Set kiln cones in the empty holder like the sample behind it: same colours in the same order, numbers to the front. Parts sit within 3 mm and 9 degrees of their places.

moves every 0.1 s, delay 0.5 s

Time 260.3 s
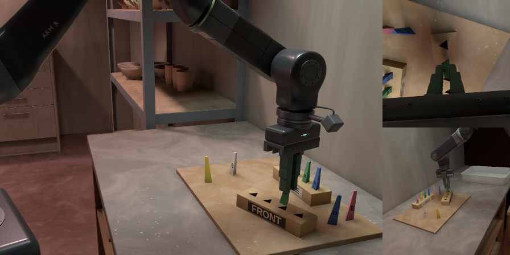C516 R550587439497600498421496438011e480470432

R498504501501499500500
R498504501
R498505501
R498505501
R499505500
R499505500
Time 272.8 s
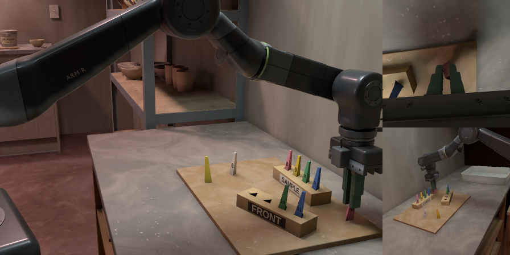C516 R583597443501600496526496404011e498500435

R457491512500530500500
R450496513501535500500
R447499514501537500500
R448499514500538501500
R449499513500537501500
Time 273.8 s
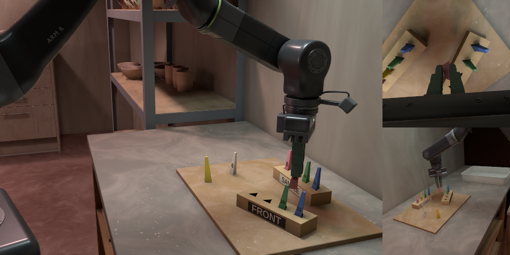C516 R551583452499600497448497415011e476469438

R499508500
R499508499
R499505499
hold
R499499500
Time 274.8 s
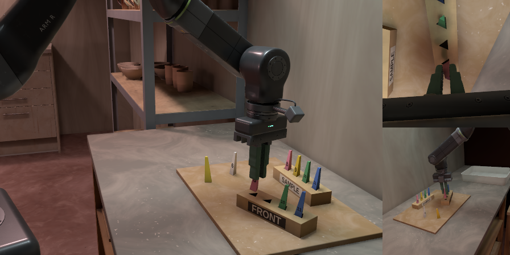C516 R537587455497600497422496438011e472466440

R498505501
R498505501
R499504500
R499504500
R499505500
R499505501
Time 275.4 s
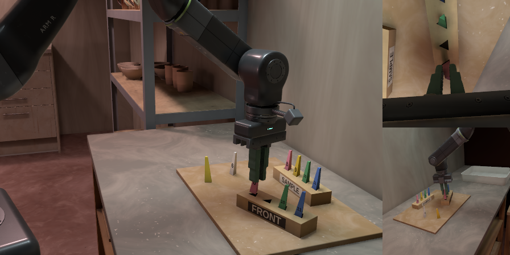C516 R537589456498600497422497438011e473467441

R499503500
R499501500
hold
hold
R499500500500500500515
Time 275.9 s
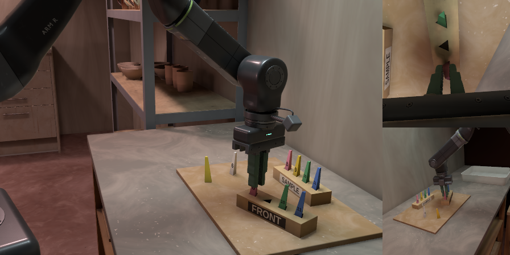C516 R537592456498600497422497438011e474468442

hold
hold
hold
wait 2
R499493499
R499486500
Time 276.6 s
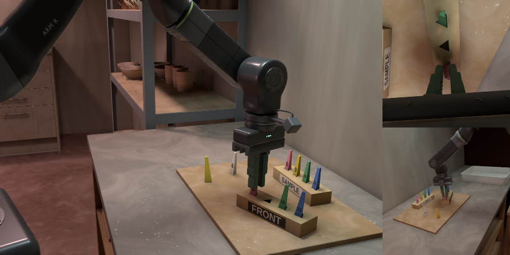C516 R537592456498600497422497438026e474468442

R497481502
R495480506501501499500
R487486516501502499500
R480494526501502499500
R473499536501503499500
R469500541501503498500
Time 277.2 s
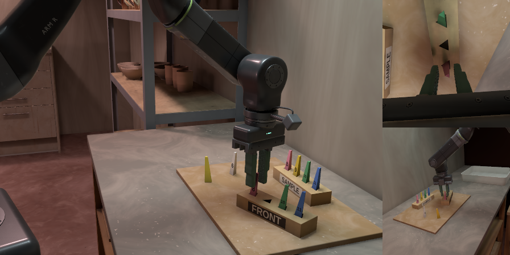C516 R537589456498600497422497438026e472466441

R467499543502503498500
R468499542502504498500
R471500537
R476499531501502499500
R485499520502502499500
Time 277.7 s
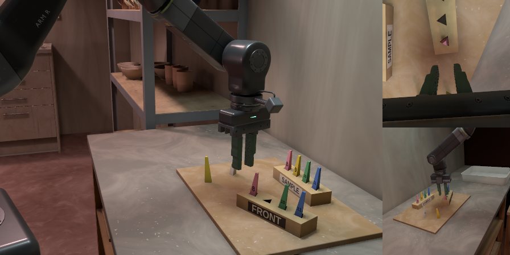C516 R527584469500600499419499441026e463461447

R492499509
R497499502
hold
R499499500
hold
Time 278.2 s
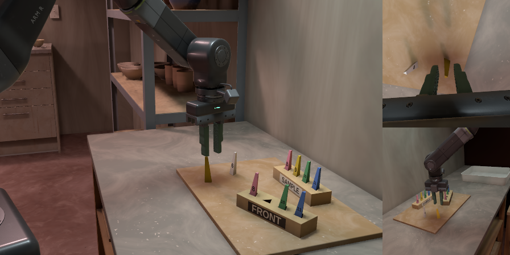C516 R512584489503600501416503446026e454460455

R499500499
R500505499500501500500
R500511500
R500519501500501500500
R500524501500501500500
R500522501500501500500
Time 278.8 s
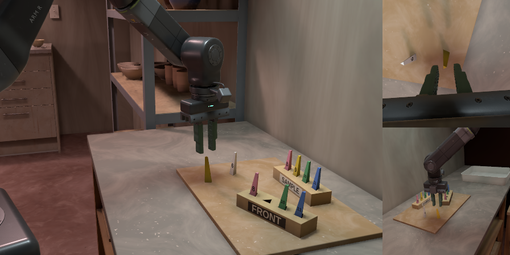C516 R511584491503600502416504446026e453460456

R500516500500501500483
R499508499
R499503499
hold
hold
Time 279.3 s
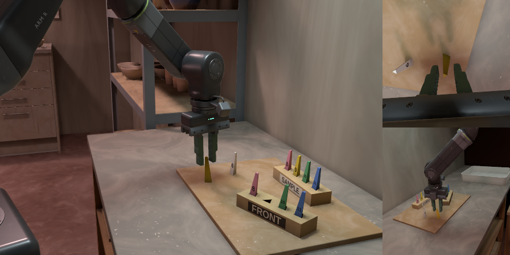C516 R511594492503600502415503448026e457466460

hold
hold
hold
R500493499
R500486499500499500500
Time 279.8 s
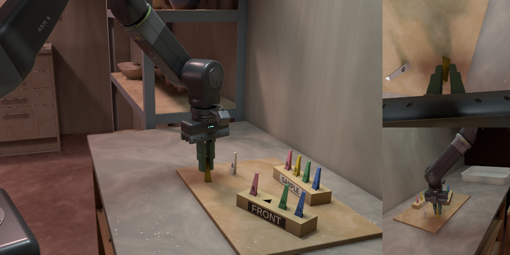C516 R511597492503600502414503448011e458467461

R500473498500497500500
R501463497500494500500
R504457492500486500500
R508459488499477500500
R511470485498469500500
R512484483498464500500
R512494481499461500500
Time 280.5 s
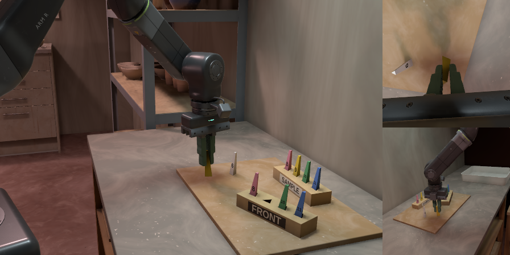C516 R512588491503600502416503446011e454461457

R513497481499461500500
R513499481499461500500
R512500482499461501500
R512500482499461501500
R512499481499461500500
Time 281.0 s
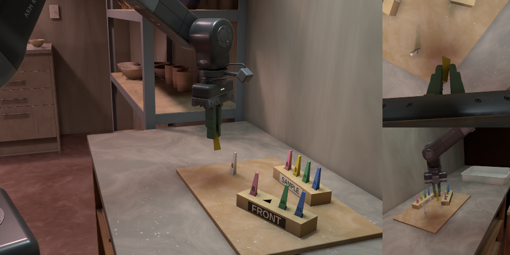C516 R517573484502600501454502411011e453456448

R512499481499461500500
R512499482499461500500
R513500482499462501500
R513500482499462501500
R512499481499461501500
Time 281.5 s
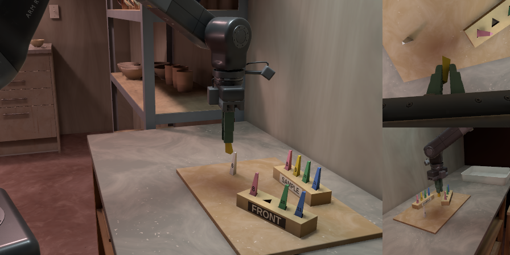C516 R524573474500600501526500403011e458456444

R512499481500461501500
R512499482500461501500
R512499482500461501500
R512499482500461501500
R512500482500461501500
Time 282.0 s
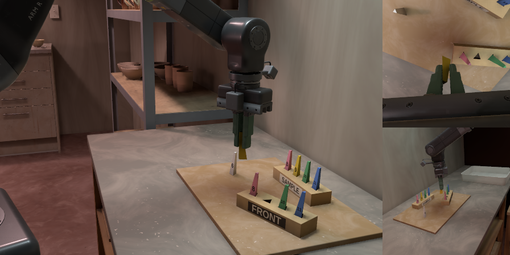C516 R531573464499600499583500445011e463458441

R512500482500462501500
R511502483501465501500
R508509487501473500500
R505518491500481500500
R502525496500490500500
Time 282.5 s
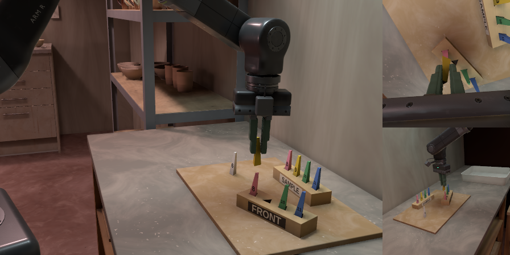C516 R538573455498600498599503514011e468460436

R500527499500497500500
R499521500
R499511500500500500500
R499504500
hold
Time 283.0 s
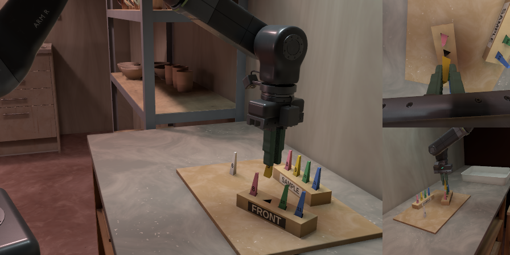C516 R543579448497600498579504561011e473464435

R499499500
hold
hold
R499501500
R499504500501500499500
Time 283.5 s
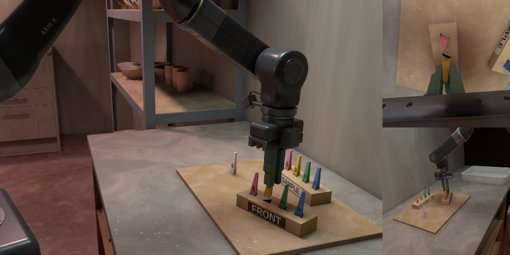C516 R543587448497600498579504562011e476468436

R499505500
R499505500
R499505501
R498505501
R498505501
R498505500
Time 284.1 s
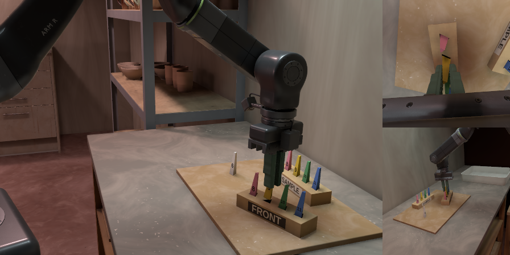C516 R544588448498600499579503562011e476468436

R499504500
R499503500
hold
hold
R499500500500500500515
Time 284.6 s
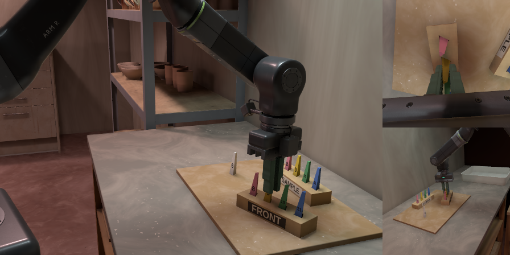C516 R543592448498600499579503562011e478470437

hold
hold
hold
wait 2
R499493500
R498485500
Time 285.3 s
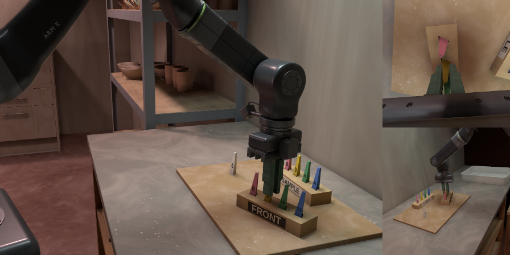C516 R543592448498600499579503562026e478470437

R498471500
R496460499
R487453496500500499500
R476453493501500499540
R468459490501500499540
R465469489500500499540
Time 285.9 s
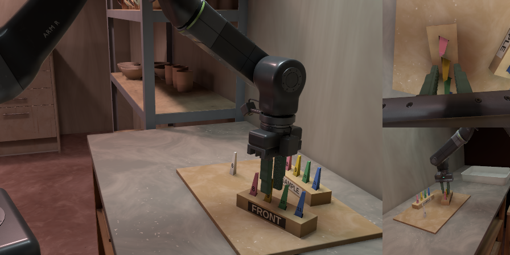C516 R543588448498600499579503562026e475467436

R473482492500500499540
R484493495500500500531
R494499498
hold
hold
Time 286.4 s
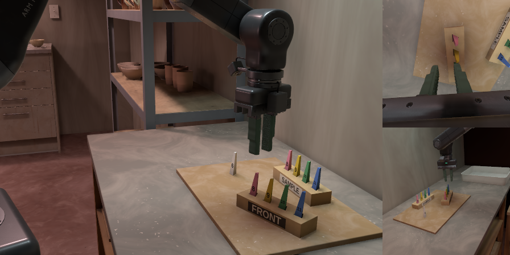C516 R532565445500600500579500562038e458450429

hold
hold
hold
hold
hold
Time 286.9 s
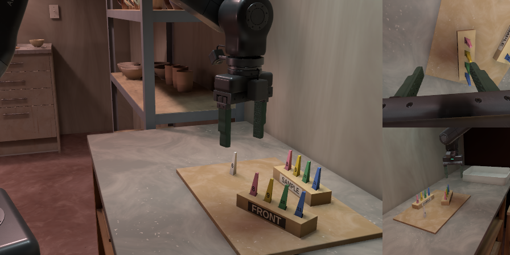C516 R527563443500600500579500562080e454448428

hold
hold
hold
hold
hold
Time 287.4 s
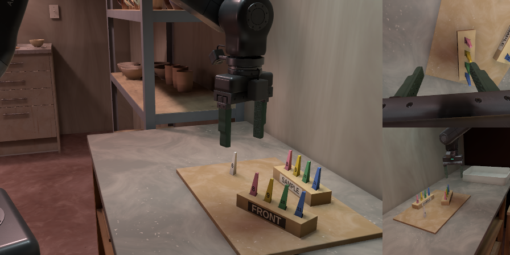C516 R527563443500600500579500562080e454448428

hold
hold
hold
hold
hold
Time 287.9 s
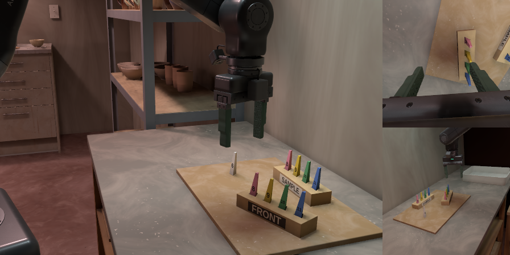C516 R527563443500600500579500562080e454448428

done
